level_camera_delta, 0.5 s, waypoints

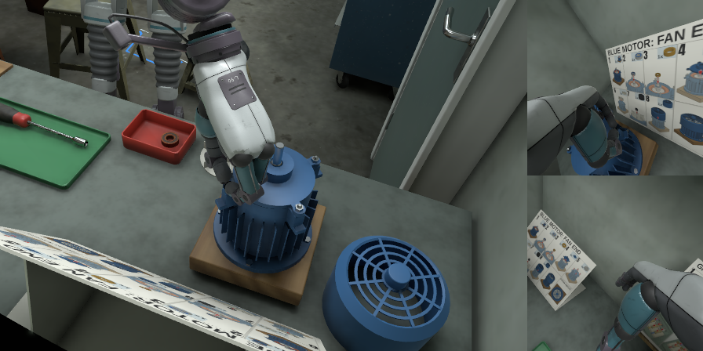R -383 256 434, 0 100 0, -4 0 -100, 119, tips 21 -14 152, 30 130 154, 6 130 155. L 9 442 381, 2 100 0, -62 2 78, 0, tips 24 -46 133, 28 -71 136, 9 -55 80. Base. Camera 621, 9 73 67, 99 -12 0

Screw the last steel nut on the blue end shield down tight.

R500501499500500500500m500500500 L502501500508594504500t501494496i501508496m500500499 B500500500
